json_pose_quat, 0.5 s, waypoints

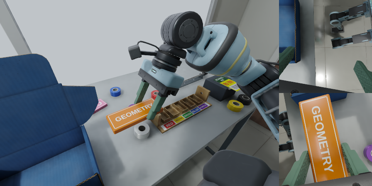R 427 -217 951, 4 42 -91, 100 -9 0, 58. L 311 189 1032, -14 -41 -90, -95 32 0, 110. Base. Head -36 36. Camera 224 -51 1192, 65 -48 -59, -59 -81 0
{"right": {"position": [0.427, -0.217, 0.951], "rotation": [0.148, -0.721, -0.657, -0.160], "gripper": 0.058}, "left": {"position": [0.311, 0.189, 1.032], "rotation": [0.179, 0.568, -0.793, 0.127], "gripper": 0.110}, "base": [0.000, 0.000, 0.000], "head": [-0.629, 0.629]}

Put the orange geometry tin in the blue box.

{"right": {"position": [0.428, -0.019, 0.938], "rotation": [0.133, -0.722, -0.660, -0.157], "gripper": 0.053}}
